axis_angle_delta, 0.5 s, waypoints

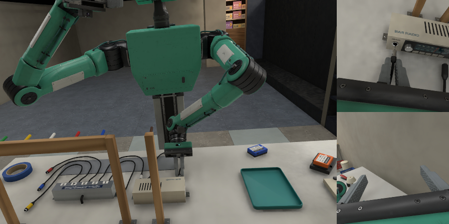R 501 -175 647, 79 61 -7, 61 -77 17, 110. L 459 0 27, 79 -8 -60, -10 -99 0, 10. Camera 1217 -36 589, -93 2 -37, 6 99 -9

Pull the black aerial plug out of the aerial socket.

right position: 0.2 0.0 -0.1
left position: -0.6 0.1 -1.1; rotation: -0.04 -0.31 0.95 0.6; gripper: 0.0
